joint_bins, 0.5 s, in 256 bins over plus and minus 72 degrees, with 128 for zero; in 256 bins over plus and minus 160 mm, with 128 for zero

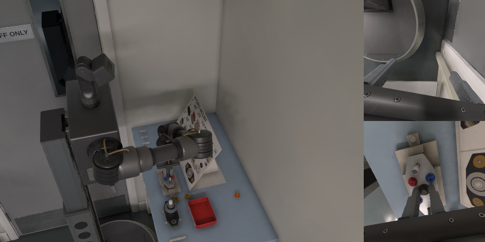R joints 83 -7 -117 108 -67 -15 114, 337 4 910, 0 0 -100, 100 0 0, 20. L joints -38 10 -10 84 0 -39 2, 71 274 587, 9 0 -100, 21 98 2, 110. Torso joints 865. Camera 112 -1164 2381, 18 71 -68, 97 -26 -1

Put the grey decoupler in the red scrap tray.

128 128 128 128 128 128 128 0 128 128 128 128 128 128 128 255 128
